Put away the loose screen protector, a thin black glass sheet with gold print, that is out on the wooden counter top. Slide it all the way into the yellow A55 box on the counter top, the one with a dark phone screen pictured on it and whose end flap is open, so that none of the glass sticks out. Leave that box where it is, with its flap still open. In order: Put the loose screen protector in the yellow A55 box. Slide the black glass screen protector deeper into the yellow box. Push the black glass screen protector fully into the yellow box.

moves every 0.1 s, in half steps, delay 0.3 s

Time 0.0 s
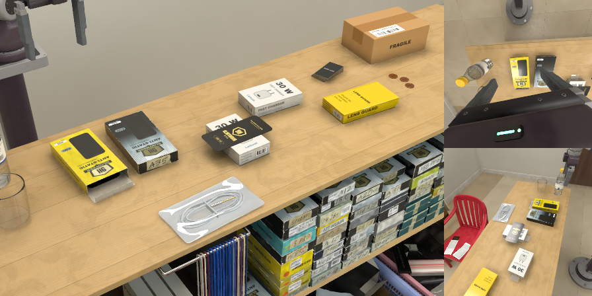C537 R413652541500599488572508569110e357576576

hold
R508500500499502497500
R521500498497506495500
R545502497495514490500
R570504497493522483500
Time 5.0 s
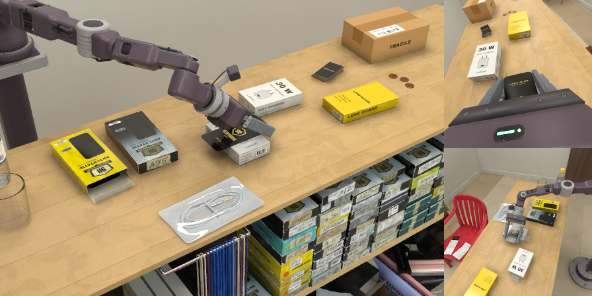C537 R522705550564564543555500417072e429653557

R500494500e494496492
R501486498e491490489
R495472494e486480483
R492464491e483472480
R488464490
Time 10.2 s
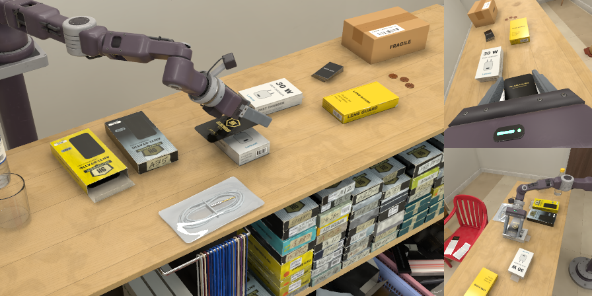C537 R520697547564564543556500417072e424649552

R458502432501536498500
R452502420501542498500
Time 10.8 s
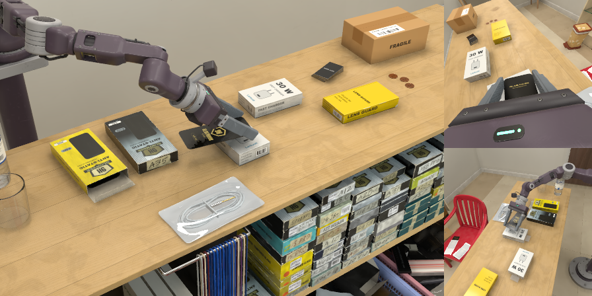C537 R511697531574563523530499405072e403638536

R452502420498542499500
R452502420498542499500
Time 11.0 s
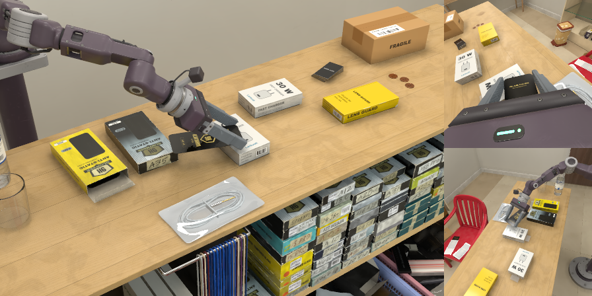C537 R507697523577563512516499401072e399632535

R452500420498542499500
R450500419500542500500
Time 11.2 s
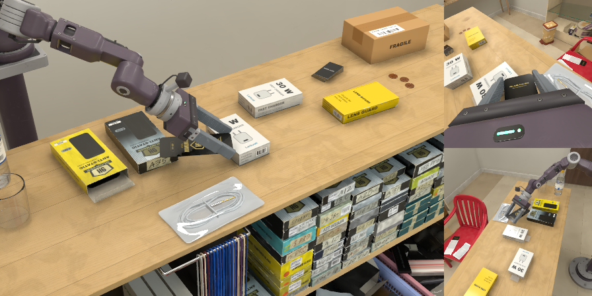C537 R502697515578563501501500400072e397626537

R450502419500542500500
R450502419498542499500
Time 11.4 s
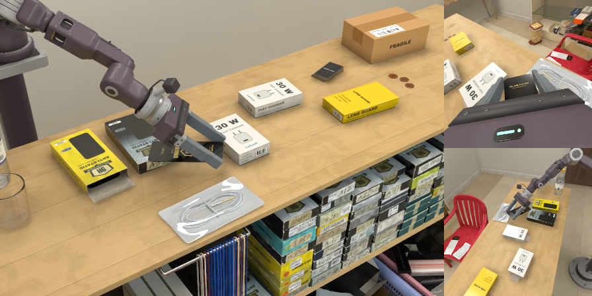C537 R497697508578562489487499401072e398621539

R450500419498544499500
R450502419498544499500
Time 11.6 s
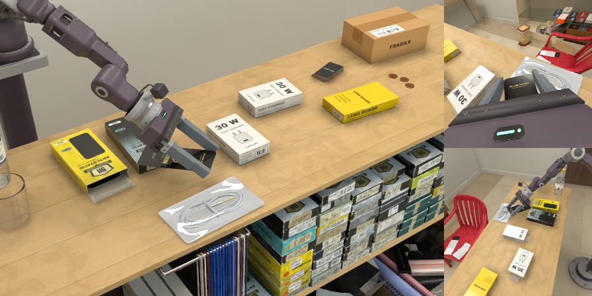C537 R491697499576562479473500404072e400618542

R449502421498544499500
R449502421500544500500
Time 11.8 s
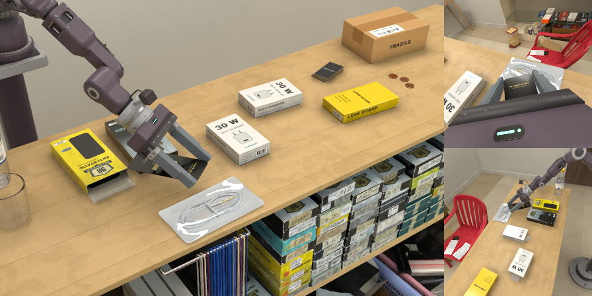C537 R486698491572561468459500409072e403616544

R448502425500542500500
R451504430498540499500
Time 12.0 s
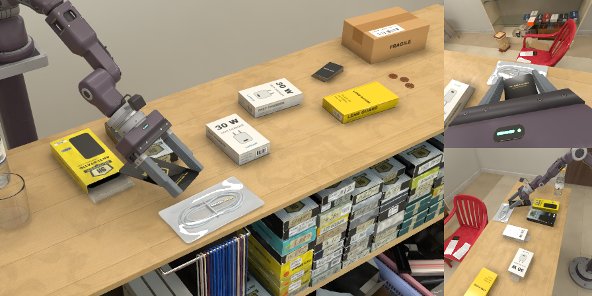C537 R481698483567561457446500416072e406616547

R453510443498536499500
R462524475496524499500
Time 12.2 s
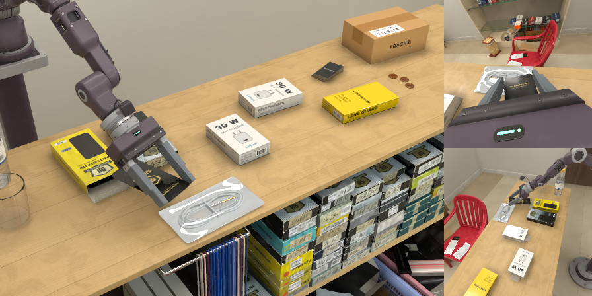C537 R475698475560560448434501425072e409617549

R471536506496512499500
R479540521496504499500
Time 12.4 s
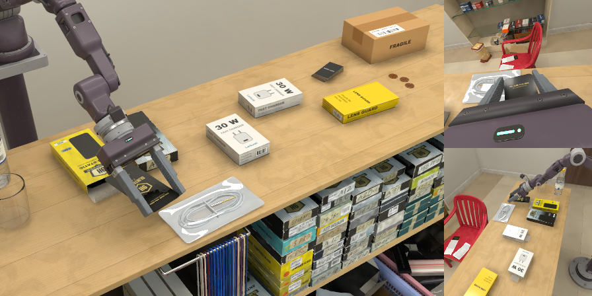C537 R470698468553560440425501434072e413619551

R487532521
R493518515
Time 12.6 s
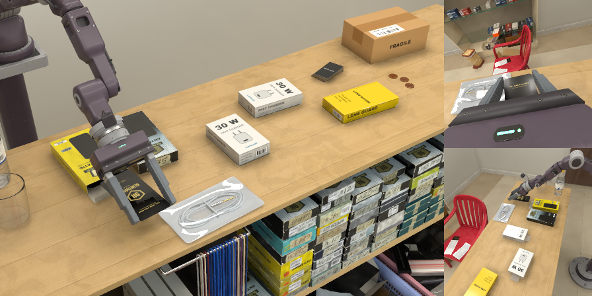C537 R466700466549559436420501440072e415620552

R498508506500500500500
hold
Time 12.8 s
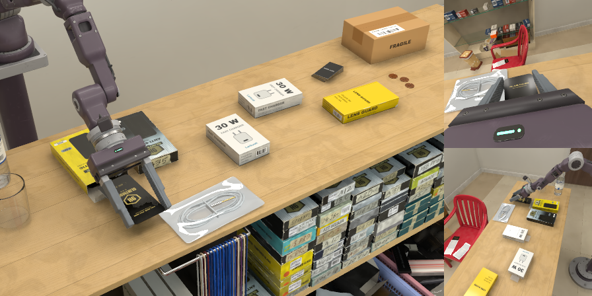C537 R464704468549557434419501441072e416621552

R502500501
hold
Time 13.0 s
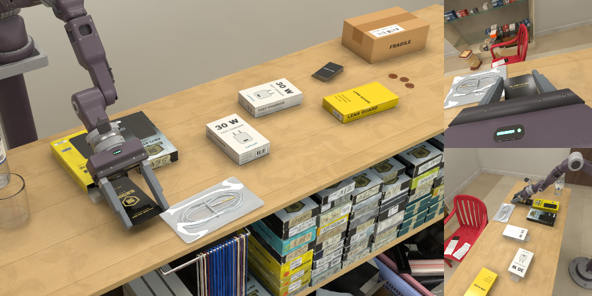C537 R463706469549557434419500441072e416621552

R496500507
R488504517
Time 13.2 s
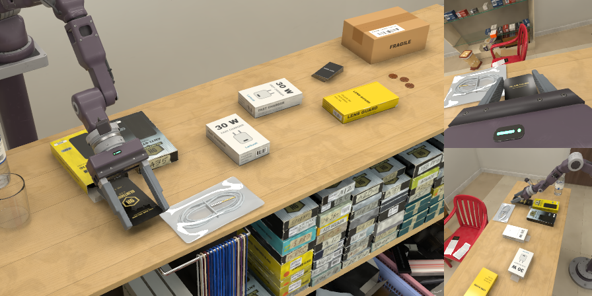C537 R464706469549557434419500441072e416621552

R475506532
R465510546
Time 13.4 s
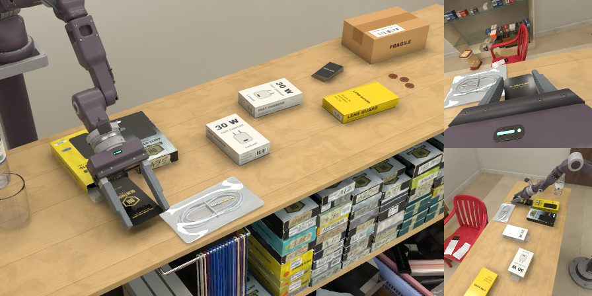C537 R464706470549557434419500441072e416621552

R460512553501500503500
R462512553503500503500
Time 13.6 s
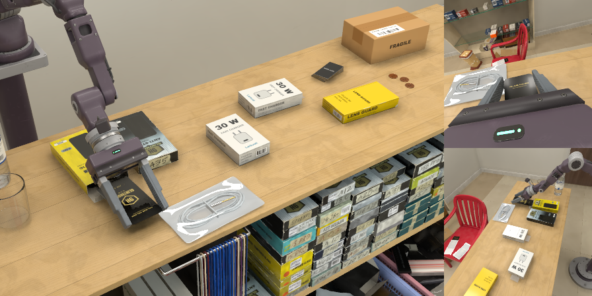C537 R462706472549557434419500441072e415619553

R463512551
R461514551504500501500
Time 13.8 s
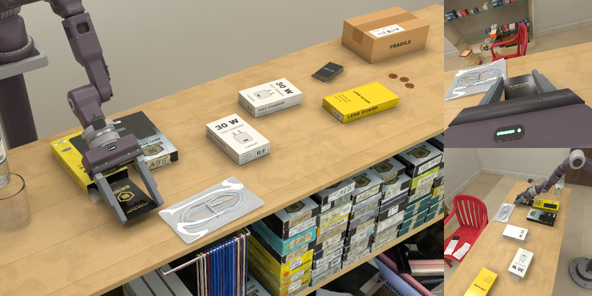C537 R458707477549557434419500441072e414617553

R467512544504500501500
R474510536
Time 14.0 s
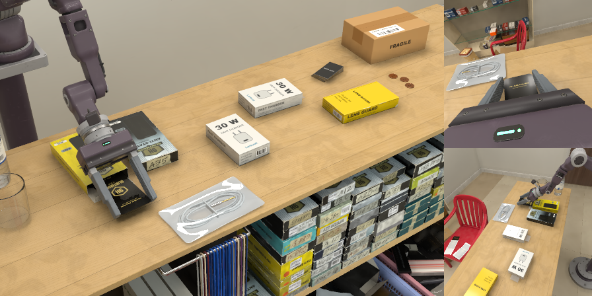C537 R455708482548558434419500441072e413614554

R485508522501500503516
R493504510
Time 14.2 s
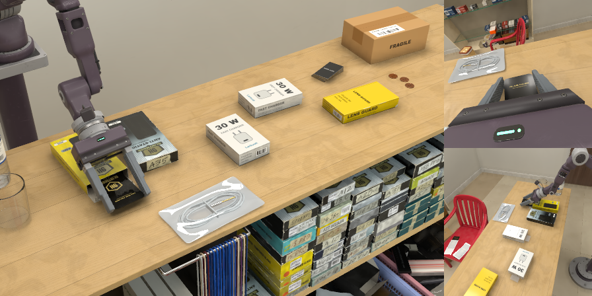C537 R451709487548559435419500441072e412613554

hold
hold
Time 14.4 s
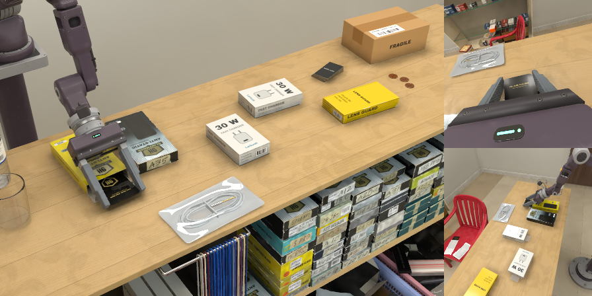C537 R448710490548559435419501441072e412612555

hold
hold
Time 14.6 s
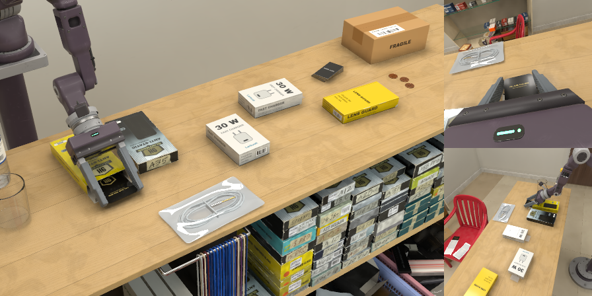C537 R448710491547560435419500441072e412612555

hold
hold
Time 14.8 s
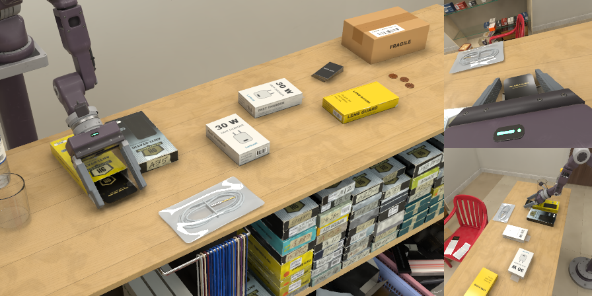C537 R448710491547560435419500441088e412612555

R500500500509500505500
R501500498515500511500
R501500496524498518500
R503502499529498522500
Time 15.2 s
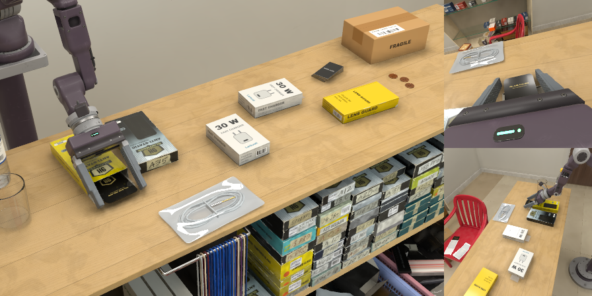C537 R448711491547560436419500441088e412612555

R501500498532500525500
R500498500532500525500
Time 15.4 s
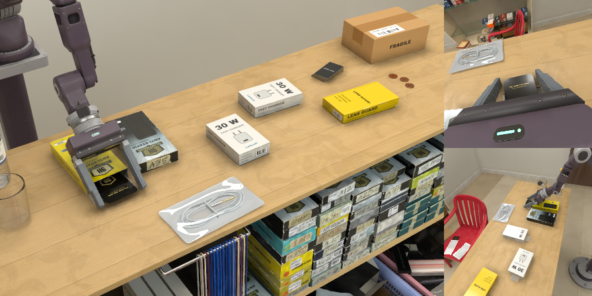C537 R448711490544566440419500441088e412610556

R500500500532500525500
R500502500533500523500
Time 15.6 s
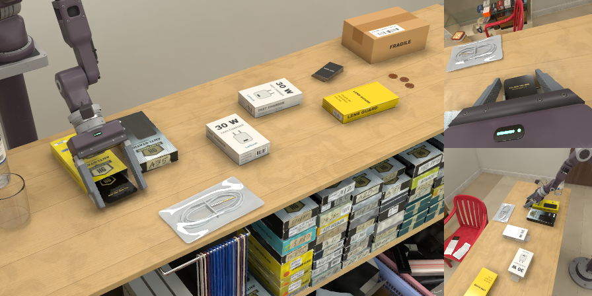C537 R448711490539575447420500440088e411608557

R500504500532500525500
R500504500532500525500
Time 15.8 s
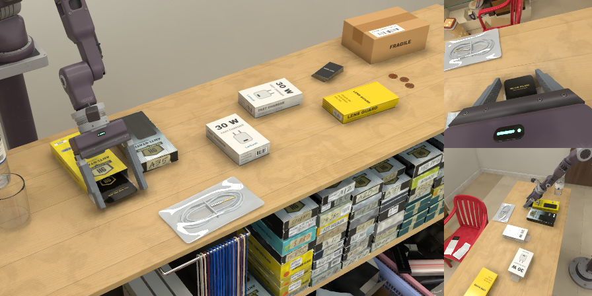C537 R448710490533584456420500440088e412608557

R499506502532500525500
R497506501533500523500
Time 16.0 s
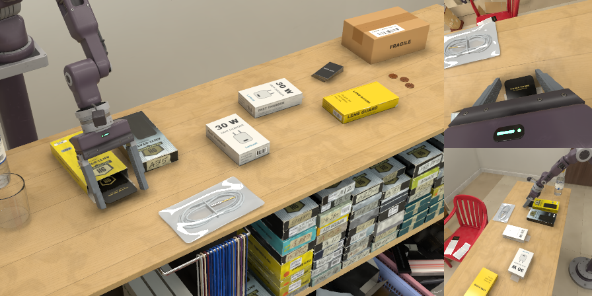C537 R449711490525591466420500440088e412611555

R498504499528500519500
R498502499522500515500
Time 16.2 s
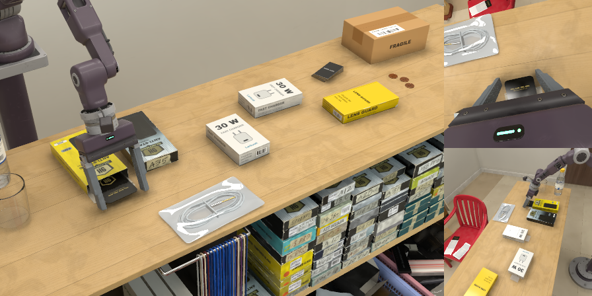C537 R449711490517596476420500440088e413617552

hold
R500502500505500504500
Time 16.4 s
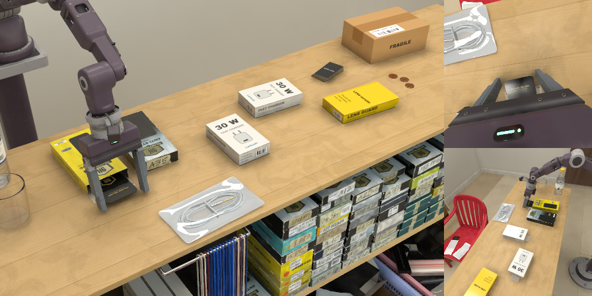C537 R449712490510599487420500440088e413625548

hold
hold
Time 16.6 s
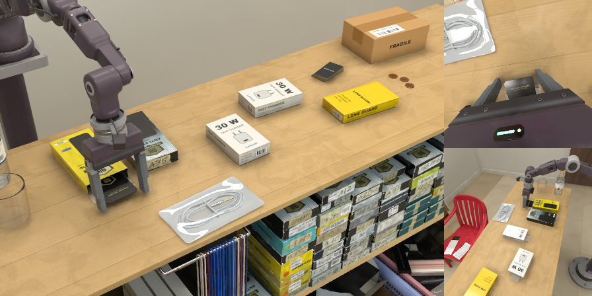C537 R448712490505600494420500440088e414631546

hold
R500500500500500500479
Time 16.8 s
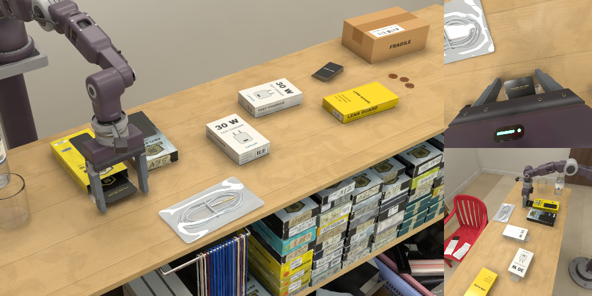C537 R448712490504600495420500440088e414632546

hold
hold
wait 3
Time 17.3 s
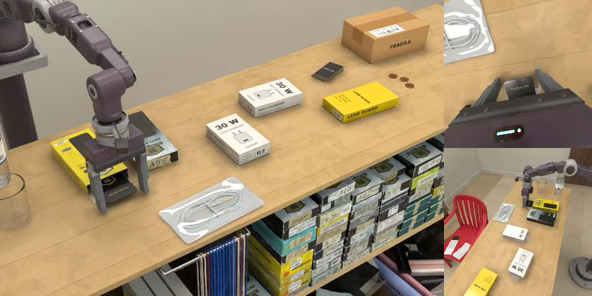C537 R448712490504600495420500440088e414632546

hold
hold
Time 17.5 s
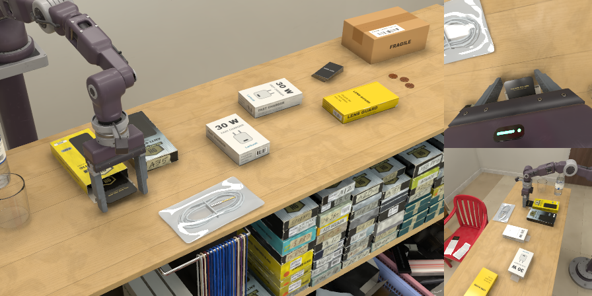C537 R448712490504600495420500440072e414632546

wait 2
R497496503
R494492506
R488488513
R483488520
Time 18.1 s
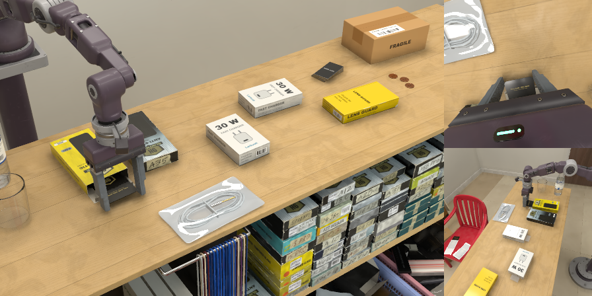C537 R448712490504600495420500440072e414632546

R476492530
R472496537502500501500
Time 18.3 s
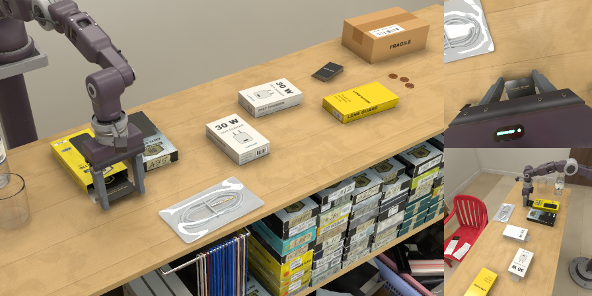C537 R448711491504600495420500440072e413628546

R475500534505500504500
R479502527508500507500
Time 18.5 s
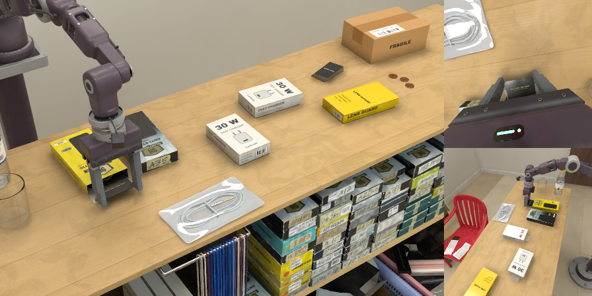C537 R446710493504600494420500440072e412623548

R488508517508500507500
R493512508507500504500
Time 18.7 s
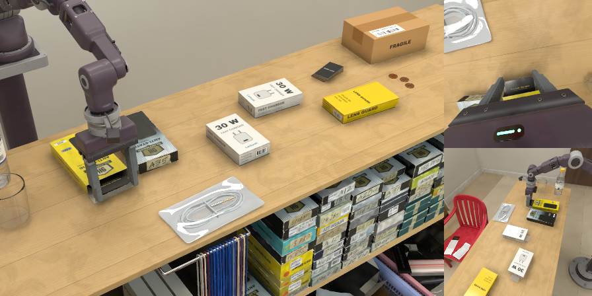C537 R443710497504600495420500440072e411618550

R497512503
R497510501501500503512
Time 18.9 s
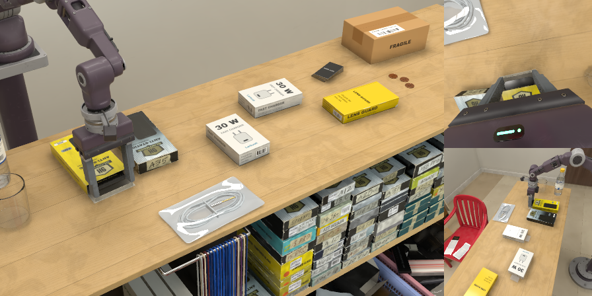C537 R441710498503600497420500440072e411618550

R500506500
hold
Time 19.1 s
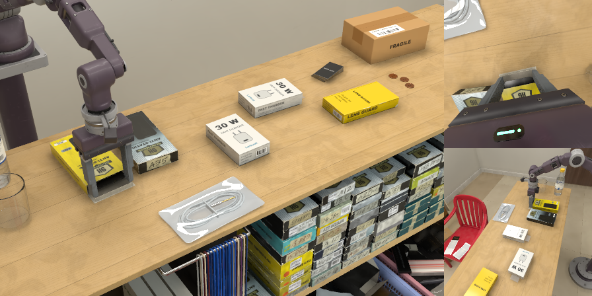C537 R441711500501600500420500441072e412620549

hold
hold
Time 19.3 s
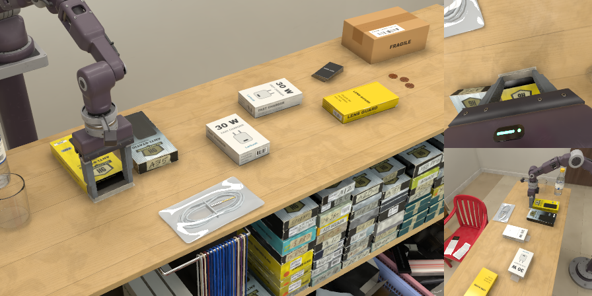C537 R440712500500600500420500441072e412620549

hold
hold
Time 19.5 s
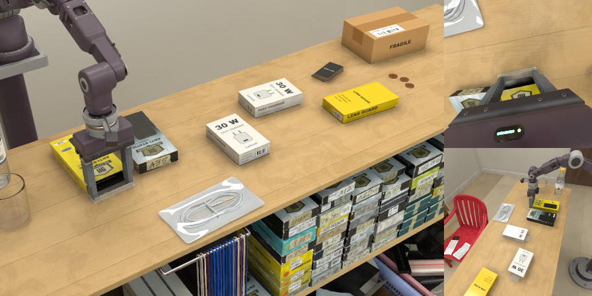C537 R440712500500600500420500441084e412621549

hold
R503488499
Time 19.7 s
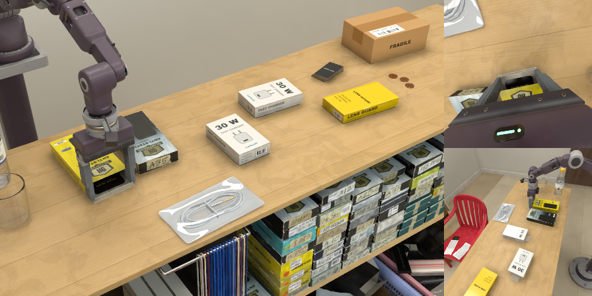C537 R440712500500600500420500441084e412621549

R503474499500500500526
R501460498502506501500
R500456500502516501500
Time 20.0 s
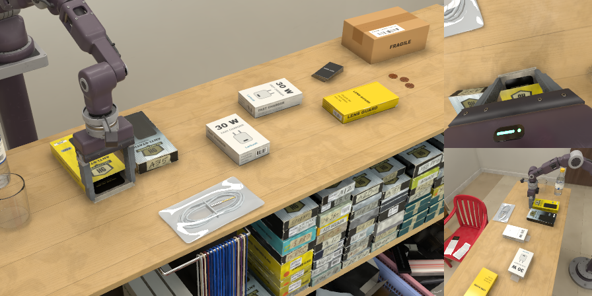C537 R441712500500600500420500441084e412620549

R496468505503534503500
R492486512505550506500
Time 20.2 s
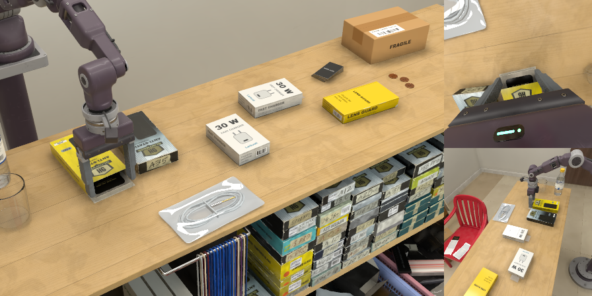C537 R441708499500600500419500441084e412619550

R489500513506558506500
R487504515506562508500
